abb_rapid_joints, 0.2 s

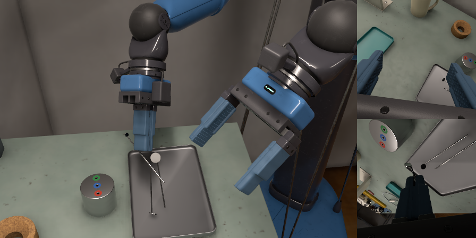R joints -5 1 95 20 -62 -93, 560 -101 959, 53 36 -77, -83 4 -55, 1. L joints -9 4 108 9 -63 169, 607 96 1079, 72 -26 -64, -34 -94 0, 94. Torso joints 830. Camera 940 287 1453, -61 -49 -63, -63 78 0
T_ROB_R: MoveAbsJ [-5.5,1.1,95.3,20.4,-61.8,-92.8], vmax, fine, tool0;
T_ROB_R: g_MoveTo 1.0;
T_ROB_L: MoveAbsJ [-9.4,4.4,108.2,9.2,-63.4,169.1], vmax, fine, tool0;
T_ROB_L: g_MoveTo 94.0;
Set_torso [830.4];

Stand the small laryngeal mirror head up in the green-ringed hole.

T_ROB_R: MoveAbsJ [-5.0,1.4,96.2,18.0,-61.5,-100.1], vmax, fine, tool0;
T_ROB_R: g_MoveTo 0.0;
